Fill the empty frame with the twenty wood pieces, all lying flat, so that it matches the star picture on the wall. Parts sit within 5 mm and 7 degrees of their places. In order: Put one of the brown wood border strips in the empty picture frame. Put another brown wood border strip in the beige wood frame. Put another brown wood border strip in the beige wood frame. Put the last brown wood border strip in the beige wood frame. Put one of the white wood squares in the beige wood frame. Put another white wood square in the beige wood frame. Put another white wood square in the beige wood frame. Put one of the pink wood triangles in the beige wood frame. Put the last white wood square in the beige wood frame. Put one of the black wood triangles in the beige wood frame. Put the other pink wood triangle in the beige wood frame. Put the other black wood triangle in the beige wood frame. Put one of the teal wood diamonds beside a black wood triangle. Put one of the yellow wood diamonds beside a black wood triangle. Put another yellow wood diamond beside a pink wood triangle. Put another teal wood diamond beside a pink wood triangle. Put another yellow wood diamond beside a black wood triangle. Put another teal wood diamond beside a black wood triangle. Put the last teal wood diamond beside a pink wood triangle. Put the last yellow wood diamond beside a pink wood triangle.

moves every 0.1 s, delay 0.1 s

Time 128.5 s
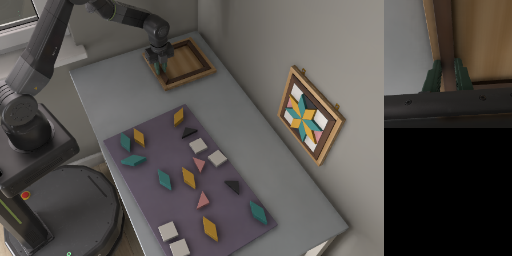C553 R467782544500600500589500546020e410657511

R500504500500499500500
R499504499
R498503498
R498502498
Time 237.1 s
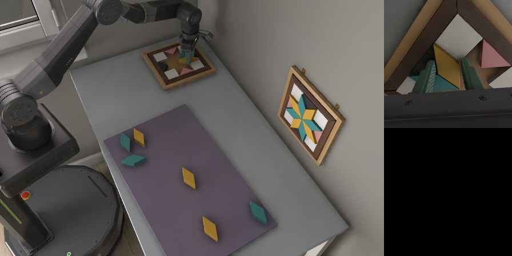C553 R497782564500600500470500405040e425683521

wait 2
R500488495
R501478486
R502481463500502499500
R503492442500503500506
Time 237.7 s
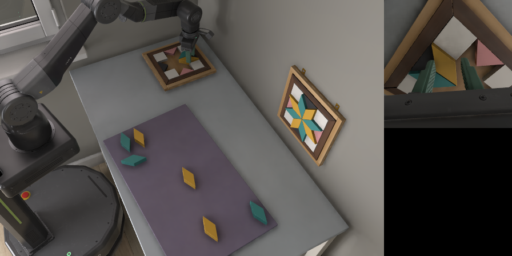C553 R498777561500600500470500405040e425679518

R505497432500504500500
R505499432500504500500
R504500432499503500500
R504499432499503500500
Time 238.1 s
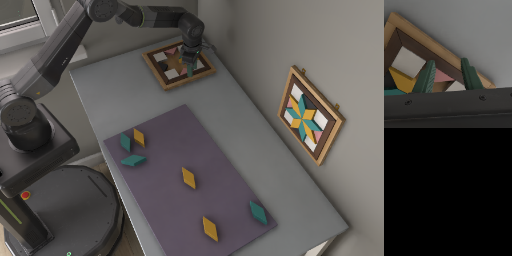C553 R500776534500600500465501406046e426668504

R505499432500503500500
R505499432500504500500
R504499432499504500500
R504498432499503500500
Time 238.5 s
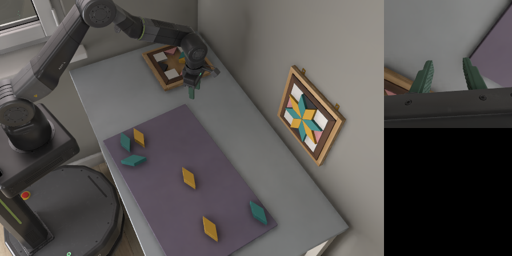C553 R503776505500600501460501408046e429662489

R504499432500503500500
R504499433500504500500
R504499433499504500500
R504499433499503500500
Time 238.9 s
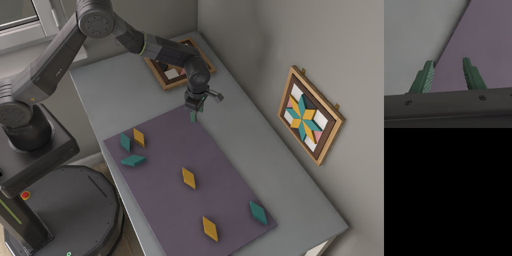C553 R505776475500600501456501410046e432659474

R504499432499503500500
R504499432500503500500
R504499433500504500500
R505499433499504500500
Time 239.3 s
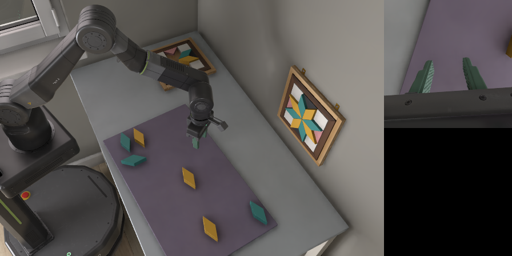C553 R508776445500600500452500413046e435660459

R504499433499503500500
R504499432500503500500
R504499432500504499500
R504499433499504499500
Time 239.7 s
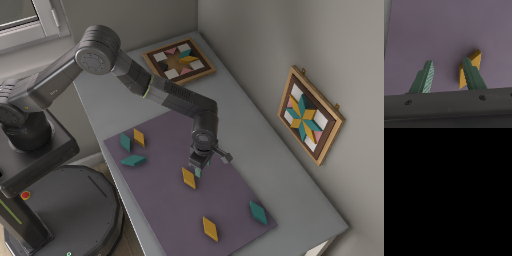C553 R510776416500600501447500415046e438665443

R504499433499503500500
R504499434499503500500
R504501441500503500500
R503502452500503500500
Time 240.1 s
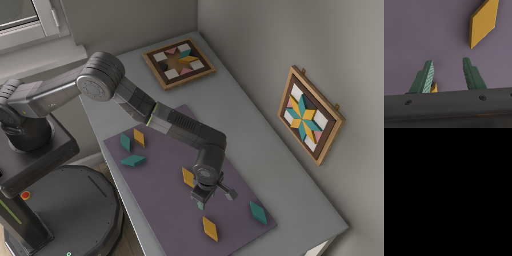C553 R513776387500600500443500418046e441674427

R501506468
R500508483
R500506494
hold
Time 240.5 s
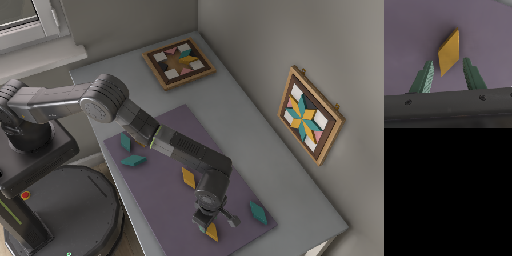C553 R514778371499600501441500420046e443683418

hold
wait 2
R499499501
R498499502
hold
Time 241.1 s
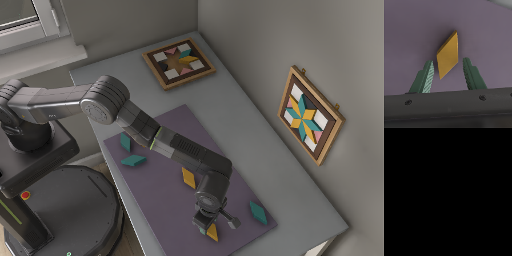C553 R514779371500600500440500420046e443683418

hold
hold
R500501499500501500500
R500504498
R500508499
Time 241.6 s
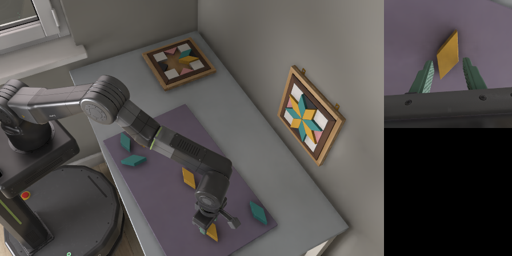C553 R514779371500600500440500420046e443683418

R499509500
R499506500
R499501500
hold
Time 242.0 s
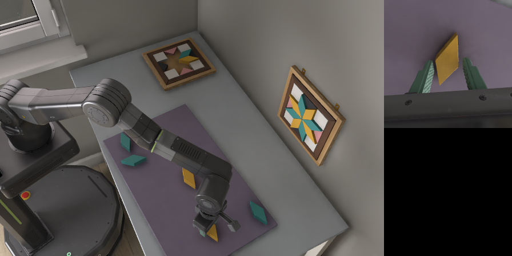C553 R514783371500600500440500420046e444685418

R499499501500500499460
R499499501500500499460
R499498500500500500460
hold
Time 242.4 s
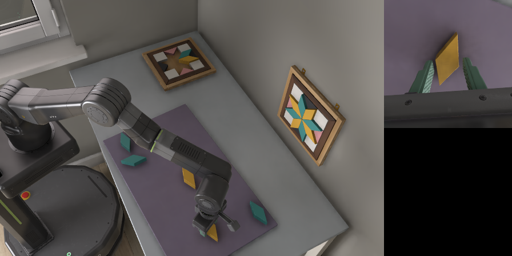C553 R514783371500600500440500420046e444685418

R499499500500500500463
hold
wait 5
R499486503
R498474509
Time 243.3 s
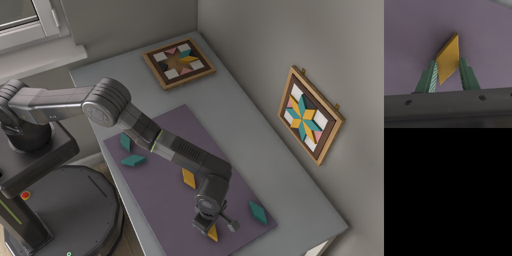C553 R514782371500600500440500420034e444685418

R494475531500502500500
R491486554500504500500
R490494567499504500500
R490498568500504500500
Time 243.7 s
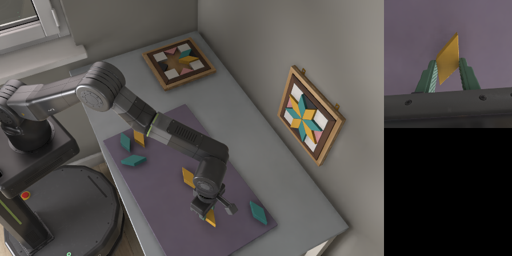C553 R512774383500600500437500422034e440674425

R489499568501504500500
R489499567501504501500
R489499568500504501500
R489499567500504500500
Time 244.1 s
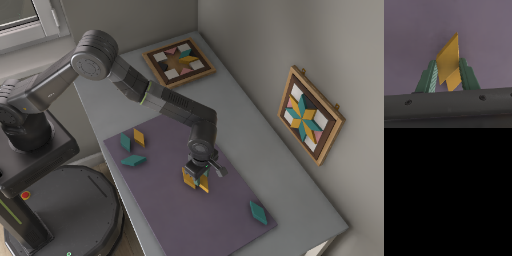C553 R508774413500600500433500426034e436663441

R489498567501504499500
R489499567501504500500
R489499567500504500500
R489499567500504500500
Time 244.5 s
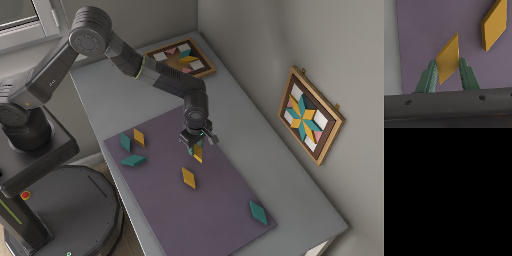C553 R503774442500600500428500430034e432657457

R489499567501504500500
R489499567501504500500
R489499567501504500500
R489499567501504500500
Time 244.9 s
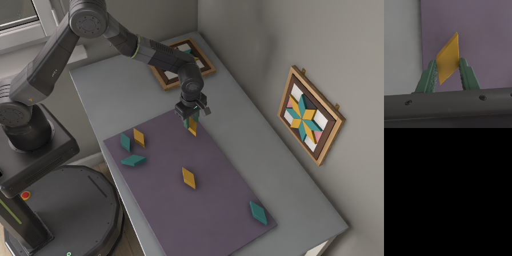C553 R499774471500600500424500435034e428654472

R489499567500504500500
R489499568500504500500
R489499567501504500500
R489499567501504500500
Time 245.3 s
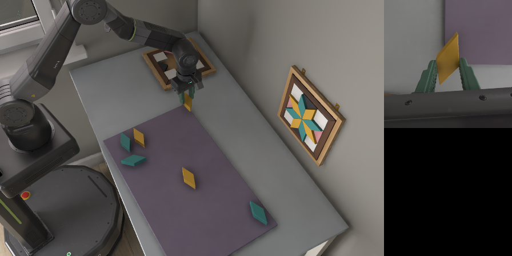C553 R494774501500600499420500440034e424655488

R489499567501505500500
R490499567500504500500
R490499567500504500500
R489499567501504500500
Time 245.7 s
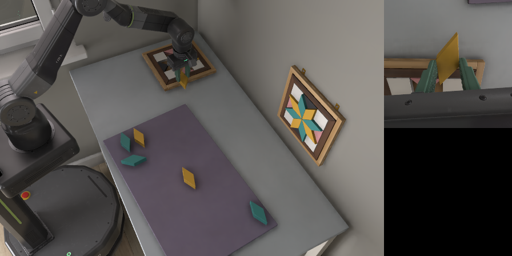C553 R490774530500600499416499445034e420660502

R489500566501504500500
R490500565501504500500
R491499559501504499500
R492499548500503499500
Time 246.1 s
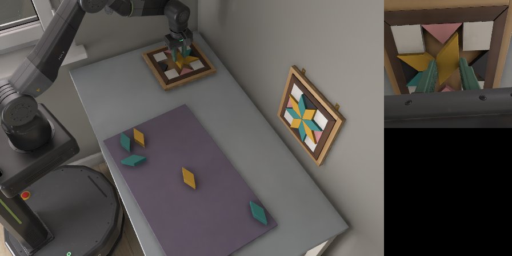C553 R485774559499600500413499451034e417668517

R494500533500502500500
R496502519
R498501508
hold
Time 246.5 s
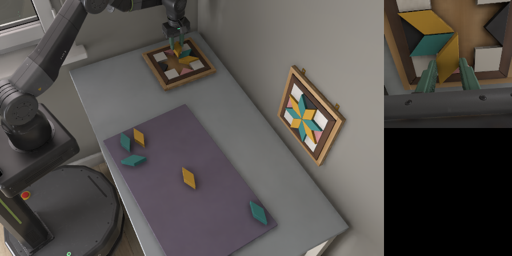C553 R482774575500600499411499454034e415676525

R500499500
hold
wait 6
R500499498
hold
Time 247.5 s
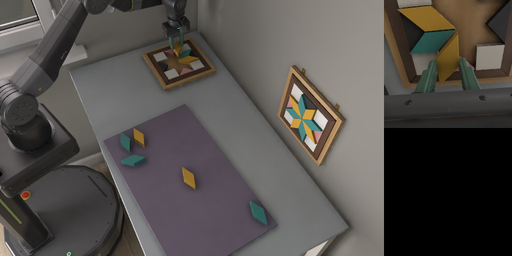C553 R482775576500600500412500453034e415676525

R500499498
hold
hold
R498502498
R497505497
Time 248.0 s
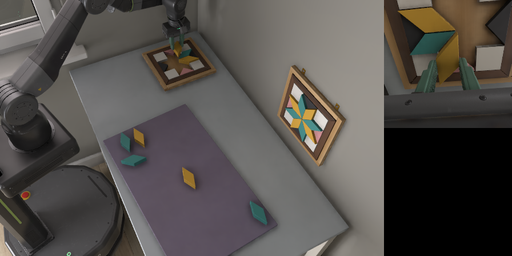C553 R483774575500600500412500453034e415676525

R497506497
R499506498
R501505499
R503504499
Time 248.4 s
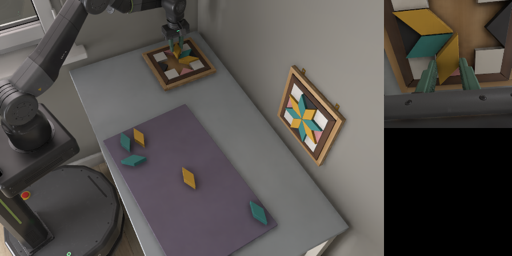C553 R482777575500600500412500453034e416676525

R502503498
R500505499
R499508502
R499509504
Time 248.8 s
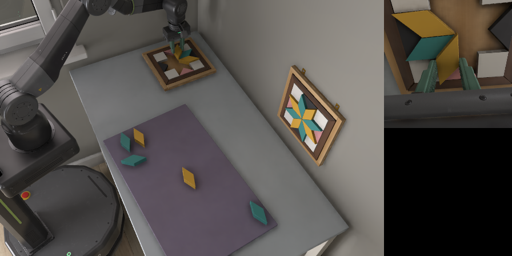C553 R483779574500600500412500453034e416678525

R499505503
R499501500
hold
hold
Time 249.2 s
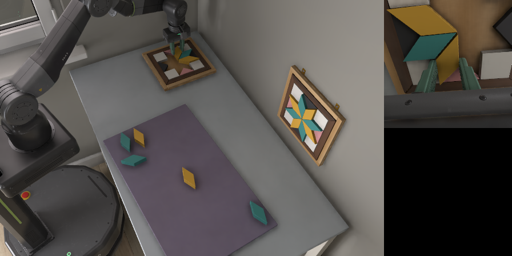C553 R483782576500600500412500453034e417680527

R499499500500501500510
R499499500500501500506
hold
hold
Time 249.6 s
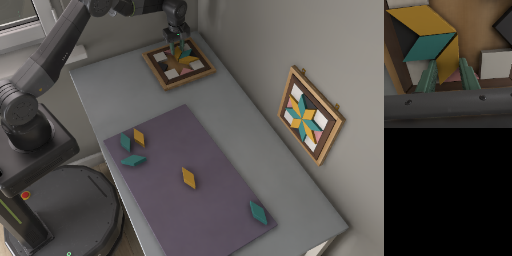C553 R483782576500600500411500454034e417680527

hold
hold
hold
hold
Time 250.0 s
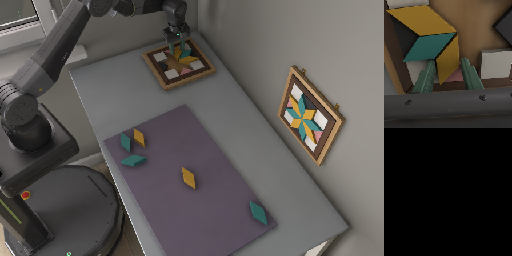C553 R483782576500600500411500454040e417680527

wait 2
R498488495
R495478487501499500500
R487481467501497499500
R480492447500495500505
